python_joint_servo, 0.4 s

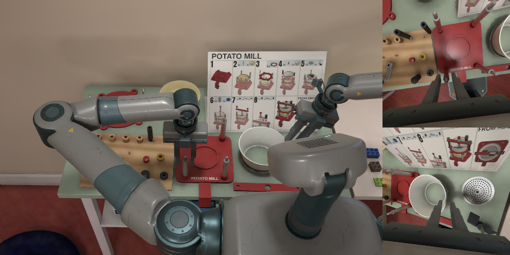R joints 117 37 -125 118 -71 48 -113, 528 -114 109, 0 31 -95, 1 -95 -31, 26. L joints 93 55 -91 136 93 -90 82, 432 243 108, 0 0 -100, 1 -100 0, 34. Torso joints 615. Base. Camera -299 214 1131, 65 1 -76, 3 -100 1
right.servo_j([2.036, 0.649, -2.181, 2.059, -1.237, 0.836, -1.981])
right.gripper.move(0.026)
left.servo_j([1.629, 0.953, -1.580, 2.370, 1.621, -1.575, 1.430])
left.gripper.move(0.034)
torso.move(0.615)
base.move(0.000, 0.000, 0.000)

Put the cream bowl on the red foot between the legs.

left.servo_j([1.783, 0.947, -1.490, 2.247, 1.826, -1.682, 1.334])
